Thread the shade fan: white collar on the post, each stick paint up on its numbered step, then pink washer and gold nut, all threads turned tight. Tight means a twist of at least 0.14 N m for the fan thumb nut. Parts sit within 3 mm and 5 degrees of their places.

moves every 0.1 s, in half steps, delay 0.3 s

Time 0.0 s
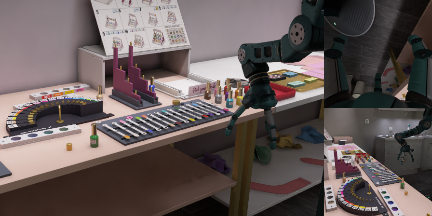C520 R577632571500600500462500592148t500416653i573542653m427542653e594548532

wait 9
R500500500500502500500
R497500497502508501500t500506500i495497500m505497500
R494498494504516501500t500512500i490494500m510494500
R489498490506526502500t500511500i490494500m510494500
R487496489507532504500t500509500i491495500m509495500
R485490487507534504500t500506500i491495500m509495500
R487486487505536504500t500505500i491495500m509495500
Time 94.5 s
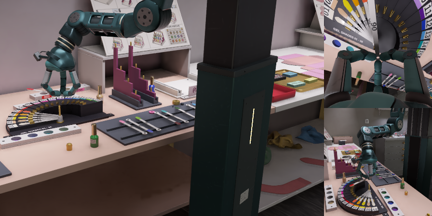C520 R423617602500600500581500559010t500487636i512507636m488507636e495547582

hold
hold
R497512497500506500500
R492524493500510500500
R490530493500512500500
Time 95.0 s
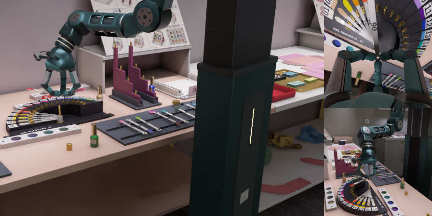C520 R423617602500600500581500559010t500487636i511507636m488507636e495547582

R490530493499512502500
R493524496499508502500
R496518499
R500514500
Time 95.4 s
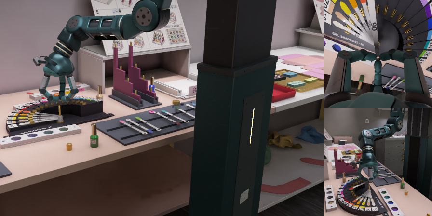C520 R422622601500600500585500553010t500487636i511507636m488507636e494547582

R502516501
R500522500
R500528500
R501530498
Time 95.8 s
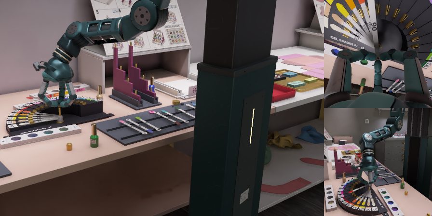C520 R421627601499600500586501551010t500487636i511507636m488507636e493547583

R500530500
R499520502i495498496m504499497
R500510500t500501499i496499497m503499498
Rt500501500i499500499m501500499
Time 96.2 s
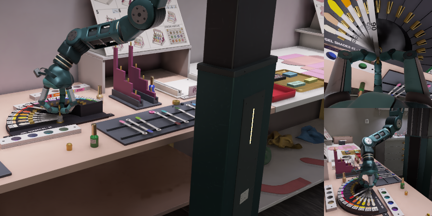C520 R421633601500600500586500551010t500487636i511507636m488507636e490546584

Rt500499500i501500500m499500500
R500500500t500498500i501501500m499501500
Rt500497500i502501500m498501500
Rt500496500i504502500m497502500
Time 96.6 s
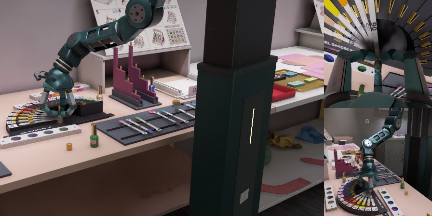C520 R421634601499600500586501551011t500487636i512507636m488507636e489545584

hold
Ri502501501m498501501
Ri501501501
hold
